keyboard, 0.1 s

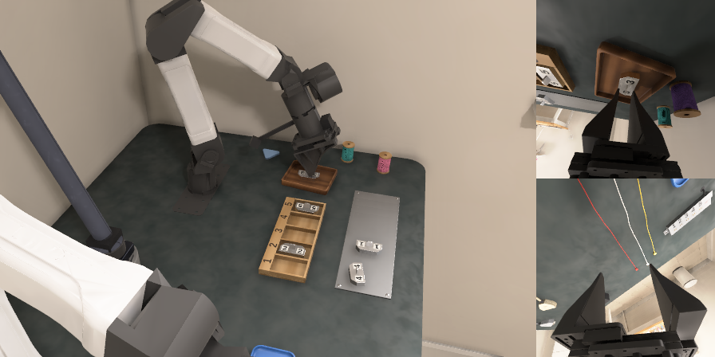R -28 577 263, 33 94 -3, 68 -22 70, 75. L 100 662 949, 43 89 -14, 24 3 97, 21. Camera 691, 0 59 81, 100 0 0

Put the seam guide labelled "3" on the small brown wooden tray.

L> a2 r2 x1
